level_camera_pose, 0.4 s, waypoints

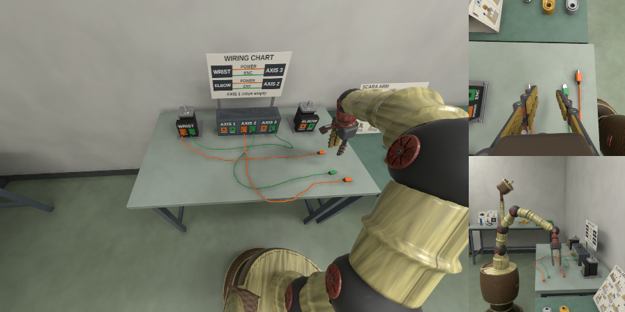R 490 575 482, 33 94 5, 13 0 -99, 42. Camera 703, 0 80 60, 100 0 0
R623644371533594505513500401042

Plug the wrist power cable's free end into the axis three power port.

R617662385532595504514500401042
